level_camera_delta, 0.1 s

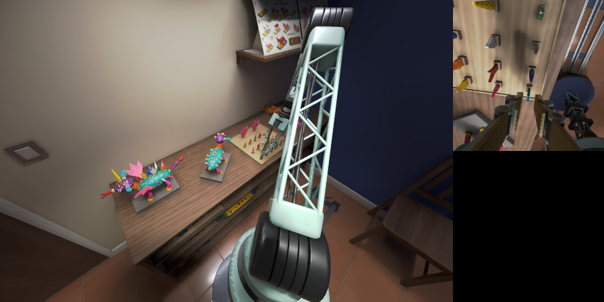R 280 737 777, -38 87 -32, 65 0 -76, 26. Camera 832, 0 70 71, 100 0 0

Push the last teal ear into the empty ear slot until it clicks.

R498505498500500500500
